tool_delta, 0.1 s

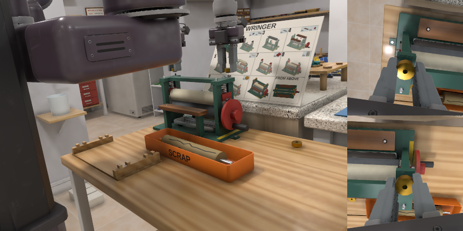R 158 109 915, -1 100 0, 81 0 -58, 24. L -8 109 1103, 0 100 -1, 62 -1 -78, 25. Base. Camera 324, -3 26 97, 99 10 0

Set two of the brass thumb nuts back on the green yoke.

R499500507500500500476 L500501506500500500475 B500500500
